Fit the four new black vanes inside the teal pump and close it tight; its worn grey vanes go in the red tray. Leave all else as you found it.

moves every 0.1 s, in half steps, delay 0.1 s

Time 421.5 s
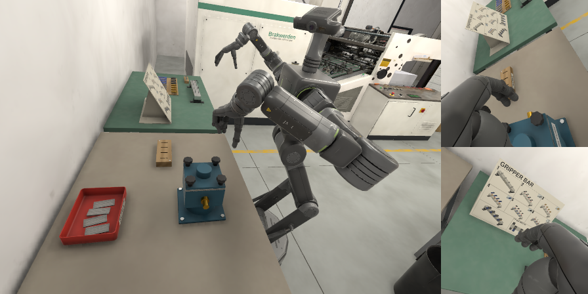C533 R521573580500600500400500501096t515488623i521606624m504606625r487607622l472604602e599564621 L524589396499600500545501411074t515498624i524409626m506409625r490460566l479461560e598566345

hold
hold
hold
hold
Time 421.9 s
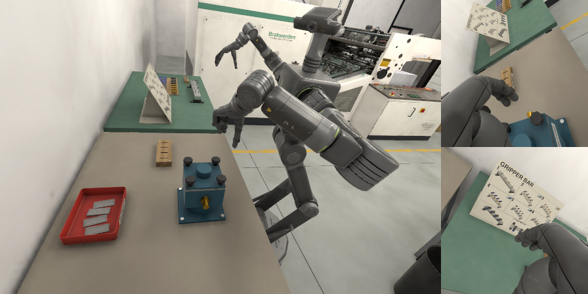C533 R521572580500600500400500501096t515488623i521606624m504606625r487607622l472604602e599564621 L524589396499600500545501410074t515498624i524409626m506409625r490460566l479461560e598567345

hold
hold
hold
hold
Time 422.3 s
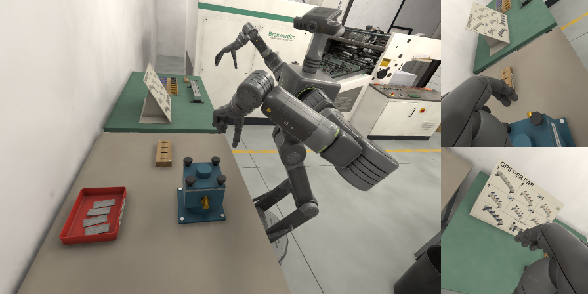C533 R521572580500600500400500501096t515488623i521606624m504606625r487607622l472604602e599564621 L524589396499600500545501410074t515498624i524409626m506409625r490460566l479461560e598567345

done
